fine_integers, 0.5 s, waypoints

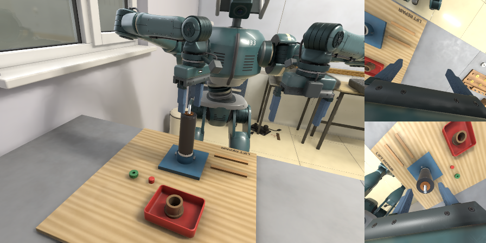R 476 -159 225, 0 0 -100, 82 -58 0, 65. L 510 132 230, 0 0 -100, 0 100 0, 110. Base. Camera 1045 -143 456, -89 -6 -45, -10 99 7
47644,-15936,22469,27876,14471,-13,6455,51049,13222,22987,6,-31414,0,11000,0,0,0

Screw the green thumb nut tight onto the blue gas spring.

50203,-19679,25407,25999,17611,7,5220,51042,13219,22998,5,-31416,1,11000,89,57,3
